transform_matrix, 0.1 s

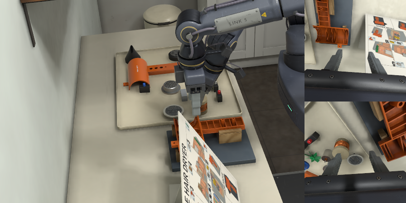R 444 -7 861, 27 -14 -95, 47 88 0, 66. L 499 245 1023, 0 0 -100, 0 100 0, 60. Base. Camera 617 1322 1810, -1 -81 -58, -99 7 -9
right matrix: -0.843 0.468 0.267 0.444 0.446 0.884 -0.143 -0.007 -0.303 -0.001 -0.953 0.861; gripper: 0.066
left matrix: -1.000 -0.001 -0.002 0.499 -0.001 1.000 -0.001 0.245 0.002 -0.001 -1.000 1.023; gripper: 0.060
base: 0.000 0.000 0.000

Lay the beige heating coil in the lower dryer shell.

right matrix: -0.759 0.576 0.304 0.442 0.532 0.817 -0.222 -0.036 -0.376 -0.007 -0.926 0.854
left matrix: -1.000 -0.001 0.002 0.510 -0.001 1.000 -0.004 0.225 -0.002 -0.004 -1.000 1.010
